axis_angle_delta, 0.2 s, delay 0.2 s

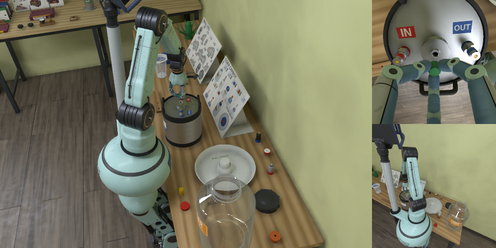R 225 328 289, 0 1 -100, -70 -71 -1, 12, tips 0 -13 146, 13 7 146, -13 7 146. Base. Camera 15 -1169 1460, 11 73 -67, 98 -21 -6

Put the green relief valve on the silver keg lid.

position: 0.1 -0.4 -0.8; rotation: -0.19 -0.12 0.97 1.9; gripper: 0.0; thumb: 0.0 1.0 -0.5; index: -1.2 -0.7 -0.7; middle: 1.2 -0.7 -0.8
